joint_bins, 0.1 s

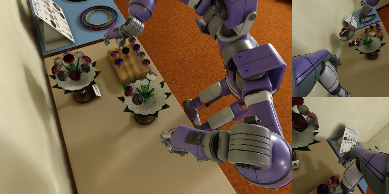R joints 144 42 -121 111 -122 88 -68, 566 -238 209, 9 -14 -99, 74 -66 16, 66, tips 15 6 124, 24 87 126, 7 87 125, -10 40 66. L joints 101 81 -19 90 106 -108 -23, 395 436 423, 0 0 -100, -77 64 0, 80, tips 15 1 125, 24 -94 125, 6 -94 125, -10 -40 66. Torso joints 376. Base. Camera 531 625 984, -9 -55 -83, -99 15 0

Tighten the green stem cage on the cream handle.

123 133 123 126 118 128 135 175 128 128 128 128 128 128 128 128 128 128 128 128 128 128 128 128 128 128 128 213 128 128 128 128 128 128 128 128 128 128 128 128 128 128 128 128
